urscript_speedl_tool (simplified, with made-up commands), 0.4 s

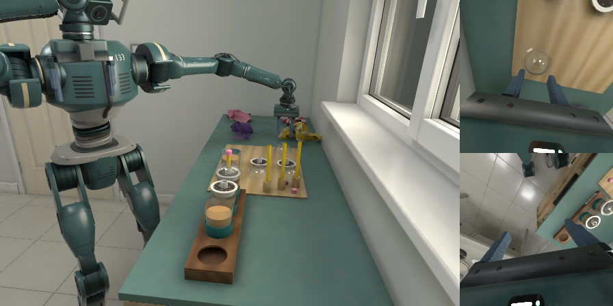R -339 139 746, 0 100 0, 76 0 65, 110. L 259 419 1381, 0 100 0, -99 0 13, 46. Base. Camera 530, 1 36 93, 100 -1 0

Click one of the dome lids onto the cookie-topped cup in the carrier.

right: speedl(in_tool([0.000, 0.000, 0.000, 0.00, 0.00, 0.00]), a=5)
right: rq_move(0)
left: speedl(in_tool([0.001, 0.001, 0.051, 0.00, 0.00, 0.00]), a=5)
left: rq_move(149)
set_base([0.000, 0.000, 0.000])
